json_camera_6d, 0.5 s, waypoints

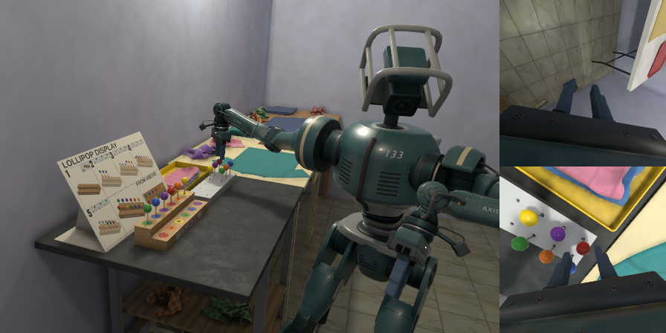R -135 -50 1778, -7 95 32, -46 -31 83, 40. L 290 251 794, -44 89 -14, -50 -37 -78, 28. Base. Camera 659, 7 -94 -33
{"right": {"position": [-0.135, -0.050, 1.778], "rotation": [-0.886, 0.092, -0.455, -0.459, -0.312, 0.832], "gripper": 0.040}, "left": {"position": [0.290, 0.251, 0.794], "rotation": [0.745, 0.270, -0.610, -0.504, -0.372, -0.780], "gripper": 0.028}, "base": [0.000, 0.000, 0.000]}

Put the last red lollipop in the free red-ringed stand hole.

{"right": {"position": [-0.136, -0.015, 1.791], "rotation": [-0.886, 0.091, -0.455, -0.459, -0.312, 0.832], "gripper": 0.040}, "left": {"position": [0.290, 0.251, 0.794], "rotation": [0.746, 0.268, -0.610, -0.504, -0.371, -0.780], "gripper": 0.028}, "base": [0.000, 0.000, 0.000]}
